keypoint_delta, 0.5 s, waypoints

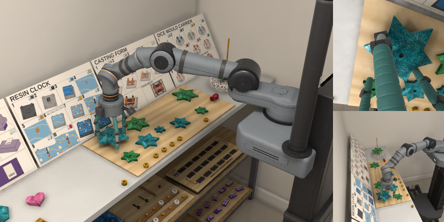R -211 1032 1462, 0 100 0, -34 0 94, 109. Base. Camera 1075, 0 52 85, 100 -1 0

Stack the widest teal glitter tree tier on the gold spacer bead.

R618386605486498500515500500 B500500500
